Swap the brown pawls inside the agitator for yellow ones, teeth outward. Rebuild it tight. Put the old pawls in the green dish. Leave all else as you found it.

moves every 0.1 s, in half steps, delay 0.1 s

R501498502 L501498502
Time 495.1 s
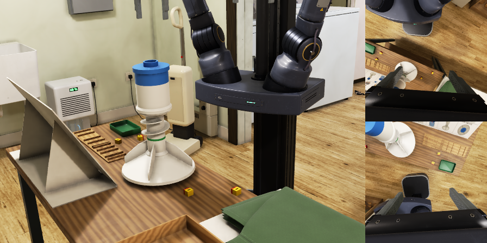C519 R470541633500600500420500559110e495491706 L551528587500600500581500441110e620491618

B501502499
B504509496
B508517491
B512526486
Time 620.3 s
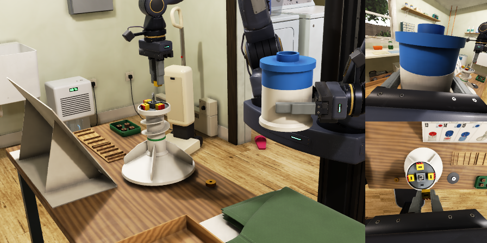C519 R477584565500600500437500578019e542492593 L544567460401500516516500599098e626500484

R503540498
R501526502
hold
hold
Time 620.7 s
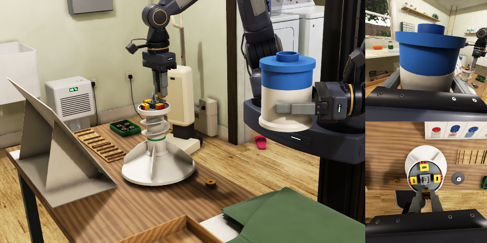C519 R478591564500600500437500578019e541493590 L543567460401500516516500599098e626500484

hold
hold
R499504503
R499508503
R501510502
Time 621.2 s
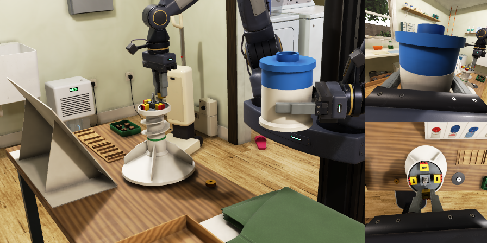C519 R478592564500600500437500578019e541493590 L543567460401500516516500599098e626500484

R501510502
R502510503
R502510503
R501510502
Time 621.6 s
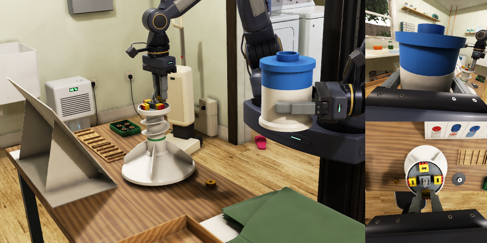C519 R478594564500600500437500578019e540494589 L543567460401500516516500599098e626500484

R501510502
R501510502
R501510502
hold
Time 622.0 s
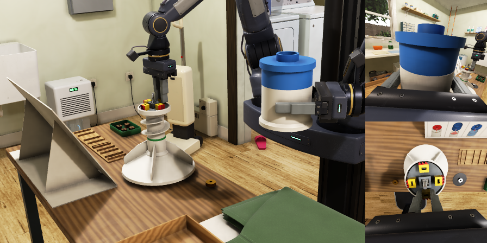C519 R478597564500600500437500578019e539495588 L543567460401500516516500599098e626500484

hold
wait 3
R500500504
hold
hold
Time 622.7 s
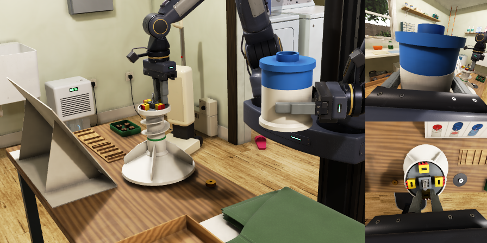C519 R478597564500600500437500578019e539495588 L543567460401500516516500599098e626500484

hold
R501500502500502500511
hold
hold
hold
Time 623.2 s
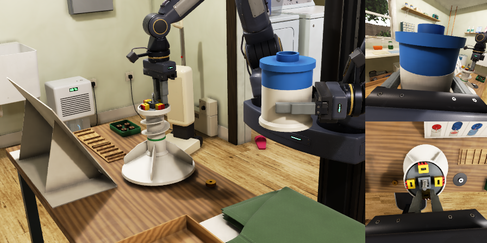C519 R478597564500600500438500578019e539495588 L543567460401500516516500599098e626500484

hold
hold
hold
hold
R502484503
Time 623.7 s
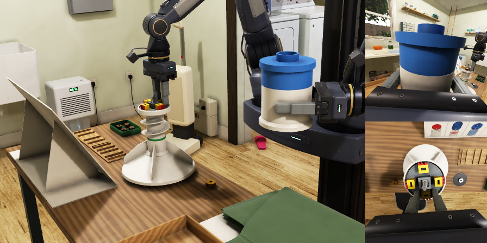C519 R478598564500600500438500578030e539495588 L543567460401500516516500599098e626500484

R502460503
R496450512500500500510
R488458526500502500500
R473478552500508500500
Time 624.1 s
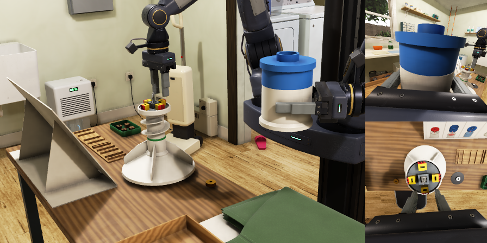C519 R477589567500600500438500579040e541493592 L543567460401500516516500599098e626500484

R456494581500512500500e478504518
R447510598500514500500
R447522602500516500500
R456542590500516500500
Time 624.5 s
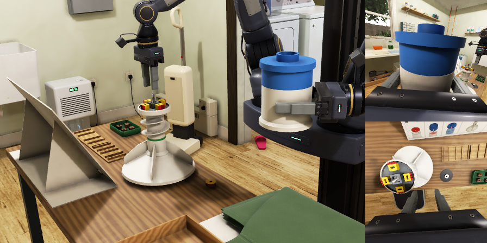C519 R466591585500600500447500585040e534494597 L543567461401500516516500599098e626500484

R467568576500516500500
R479592557501516502500
R485608549501516502500
R488616542501516502500e428550481
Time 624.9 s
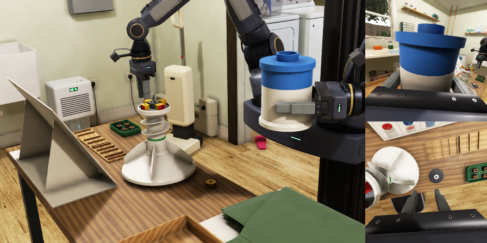C519 R461609599500600500457500590040e521501595 L543567461401500516516500599098e626500484

R490618541500516500500e425558485
R492616540498516501500e424564495
R491612538499516503500
R493602530501512502500
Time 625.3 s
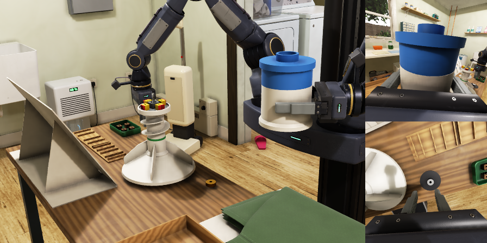C519 R458635608500600500468500595040e505515594 L543567461401500516516500599098e626500484

R496588516
R500558504
R501524502
hold
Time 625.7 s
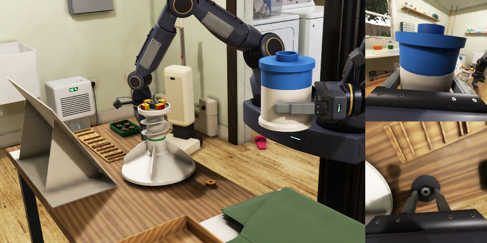C519 R458649610500600501471499596040e497524595 L543567461401500516516500599098e626500484

R502498499498500501500
R502498499
hold
hold
R501506502
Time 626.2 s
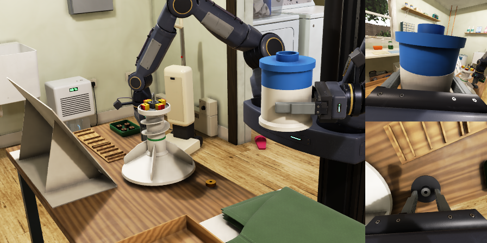C519 R458648610500600500471500596040e497523595 L543567461401500516516500599098e626500484

R501516502
R503522501
R503520501
R501510502
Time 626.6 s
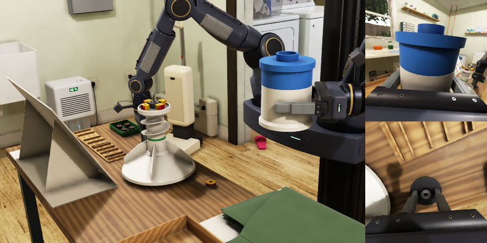C519 R458653610500600500471500596040e495526596 L543567461401500516516500599098e626500484

R501502502
hold
R503498501500500500460
hold
hold
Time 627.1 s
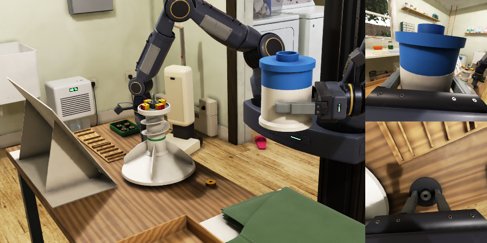C519 R458653610500600500471500596040e495527596 L543567461401500516516500599098e626500484

hold
hold
hold
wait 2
R500472500
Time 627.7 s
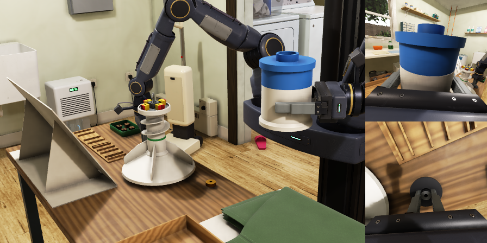C519 R458653610500600500471500596023e495527596 L543567461401500516516500599098e626500484

R502442499
R504414491
R507398481
R509386473e569434479
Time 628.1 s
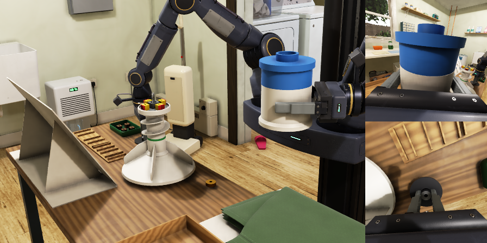C519 R458639608500600500471500596023e504515595 L543567461401500516516500599098e626500484

R511384468
R511378465
R511380468
R511382468
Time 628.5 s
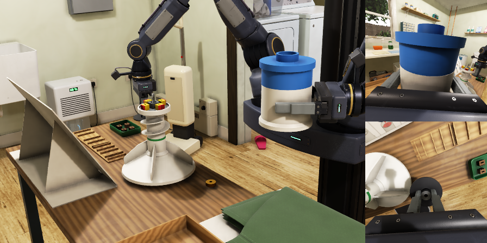C519 R460614601500600500471500596023e520502593 L543567461401500516516500599098e626500484

R511382465e566462504
R513392457
R516414446
R520438429
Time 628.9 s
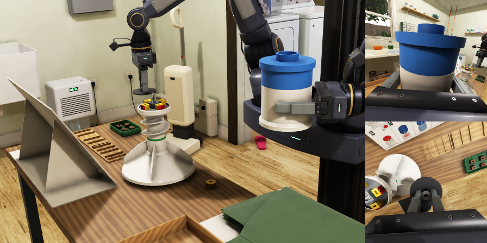C519 R463591592500600500471500596023e533495595 L543567461401500516516500599098e626500484

R527458409
R530478400
R532490399e523508453
R526496416e518510456
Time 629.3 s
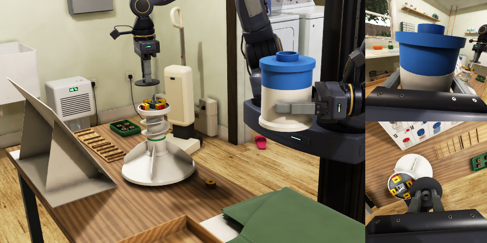C519 R469583572500600500471500596023e540495587 L543567460401500516516500599098e626500484

R520498436
R512506462
R507516484
R502514496
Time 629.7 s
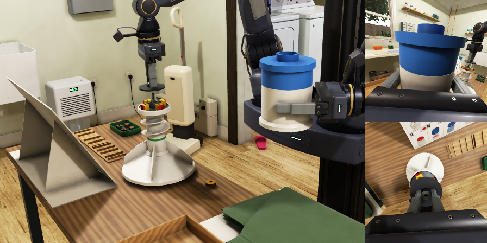C519 R472584560500600500471500596023e541496582 L543567460401500516516500599098e626500484

hold
hold
hold
R502500503
R502502503
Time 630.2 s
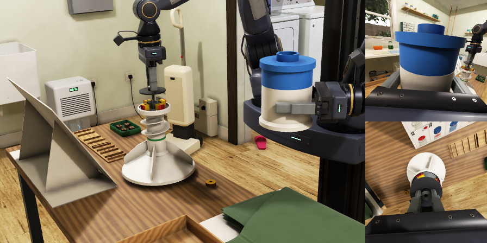C519 R472585560500600500471500596023e541496582 L543567460401500516516500599098e626500484

R501504502
R501506502
R501508502
R502510503
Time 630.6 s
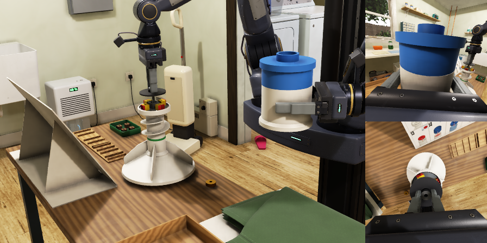C519 R472587560500600500471500596023e541496582 L543567460401500516516500599098e626500484

R502510503
R501510502
R501510502
R501508502
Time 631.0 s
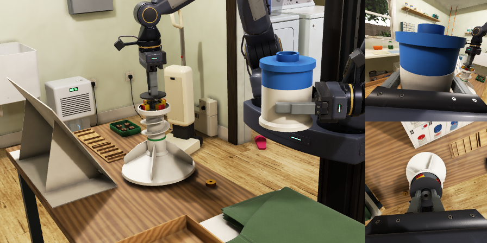C519 R472589560500600500471500596023e540497581 L543567460401500516516500599098e626500484

R501508502
R499510503
R499510503
R502508503
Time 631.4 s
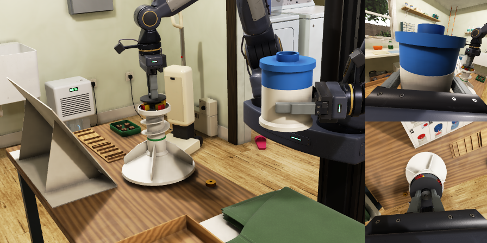C519 R472592560500600500471500596023e539498580 L543567460401500516516500599098e626500484

R502508503
R501510502
R501508502
hold
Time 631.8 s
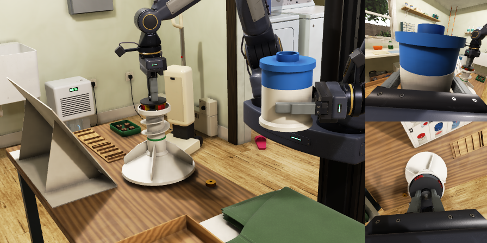C519 R472593560500600500471500596023e539498580 L543567460401500516516500599098e626500484

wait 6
R499498503500500500515
hold
hold
R502500503
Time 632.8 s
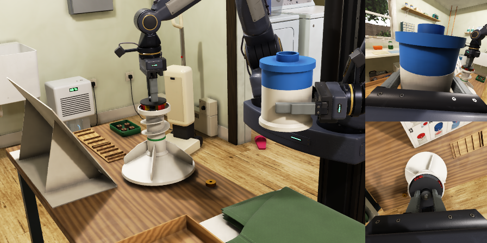C519 R472593560500600500471500596038e538498580 L543567460401500516516500599098e626500484

R502496503
R501476502
R503456501500500500506
R513454494500496500500
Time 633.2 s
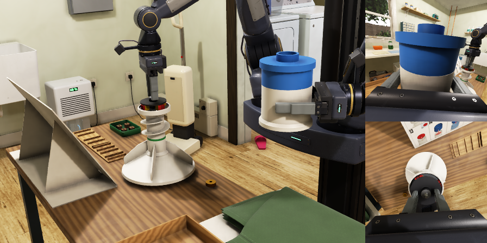C519 R472589560500600500471500596044e540497581 L543567460401500516516500599098e626500484

R527464486500490500500
R554482469500480500500
R579494452499472498500
R591502445500466500500
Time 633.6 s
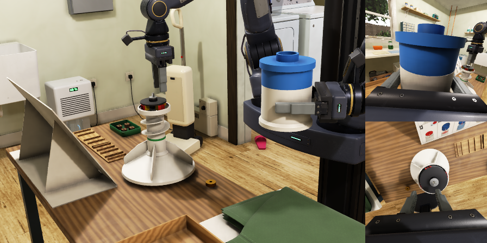C519 R483584553500600500458500591044e547494585 L543567461401500516516500599098e626500484

R592510444500464500500e546492498
R580530451500464500500
R565554461499464498500
R549580473499464498500
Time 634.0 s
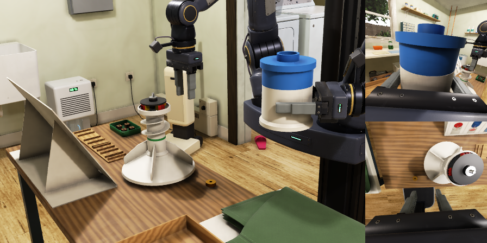C519 R500591542500600500435500576044e554493583 L544567460401500516516500599098e626500484

R535598481500466500500
R528612485498464501500
R527614486497464499500e467536443
R525612487499466498500
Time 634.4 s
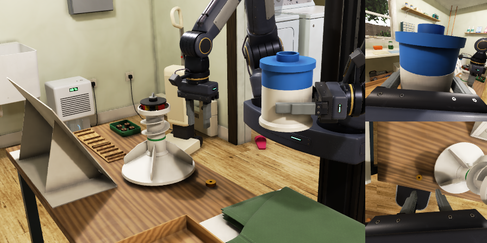C519 R507614537500600500417500556044e549499572 L543567460401500516516500599098e626500484

R525612487500466500500
R523610488498466501500
R520602490498470501500
R513588494498482501500
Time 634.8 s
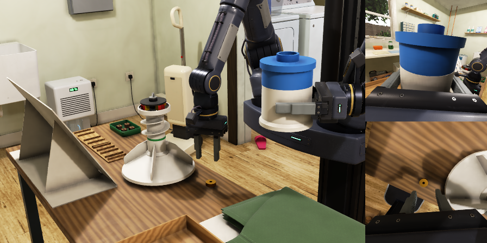C519 R512638534500600501406500534044e540511559 L543567460401500516516500599098e626500484

R506572499
R501542502497498499500
hold
R501498502500500500500
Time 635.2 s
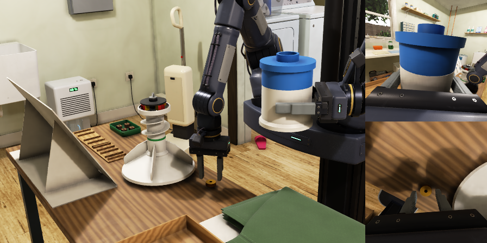C519 R512649534500600500405500531044e535518555 L543567460401500516516500599098e626500484

hold
hold
R499510503
R501520502
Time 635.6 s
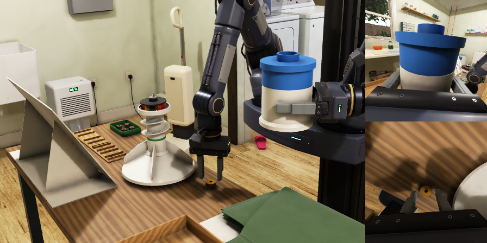C519 R513649534500600500405500531044e535518554 L544567460401500516516500599098e626500484

R501526502
R500522500
R501514502
hold
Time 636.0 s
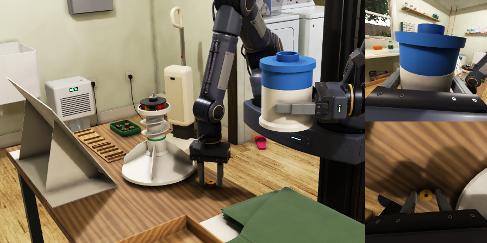C519 R513654534500600500405500531044e533522552 L543567460401500516516500599098e626500484

hold
R499498503500500500460
R499498503500500500460
R499498503500500500460
hold
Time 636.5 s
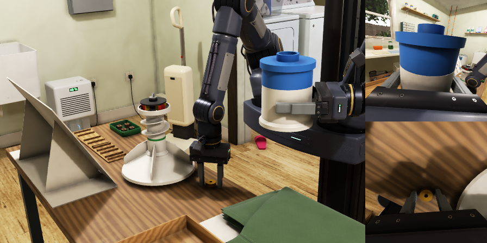C519 R513654534500600500405500531037e533522552 L543567460401500516516500599098e626500484

R501500502498500501463
hold
hold
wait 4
R501470502
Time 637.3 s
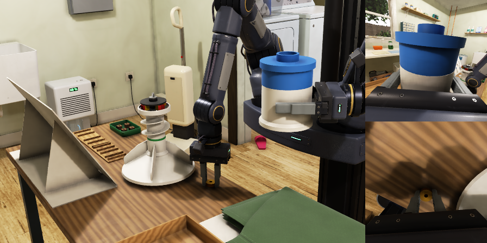C519 R513654534500600500405500531027e533522552 L543567460401500516516500599098e626500484

R499440503499498498500
R494414506500482500500e528442542
R487402510500462500500e524438555
R484394512500444500500
